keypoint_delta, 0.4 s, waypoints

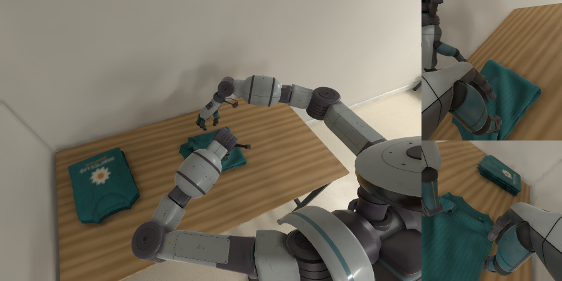R 21 937 792, 9 100 4, -92 10 -39, 37, tips 21 29 153, 29 87 155, 6 87 155. L 100 933 606, 1 99 -11, 0 -11 -99, 37, tips 21 -29 153, 30 -87 155, 6 -87 155. Base. Camera 1080, 2 81 59, 100 -3 0

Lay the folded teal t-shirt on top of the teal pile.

R558502528491504494482498491t500500500i500500500m500500499 L542504518537499510490501489t500500500i500499500m500500500 B500500500
